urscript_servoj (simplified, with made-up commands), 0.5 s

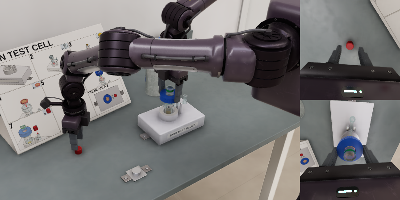R joints 97 7 -110 92 -70 6 -87, 441 21 143, 0 0 -100, -99 15 0, 65. L joints 89 33 -126 60 -57 16 -27, 585 322 48, 0 0 -100, 52 -85 0, 45. Torso joints 893. Base. Camera -165 915 844, 51 -66 -56, -78 -63 3
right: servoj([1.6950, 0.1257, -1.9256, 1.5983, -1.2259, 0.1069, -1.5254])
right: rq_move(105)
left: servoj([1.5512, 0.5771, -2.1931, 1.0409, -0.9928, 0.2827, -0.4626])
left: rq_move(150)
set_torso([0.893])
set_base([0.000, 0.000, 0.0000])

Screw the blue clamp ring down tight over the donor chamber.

right: servoj([1.6859, 0.1235, -1.9279, 1.5972, -1.2254, 0.0971, -0.4769])
right: rq_move(127)
left: servoj([1.5512, 0.5768, -2.1932, 1.0398, -0.9929, 0.2836, -0.4631])
set_base([0.000, 0.000, 0.0003])
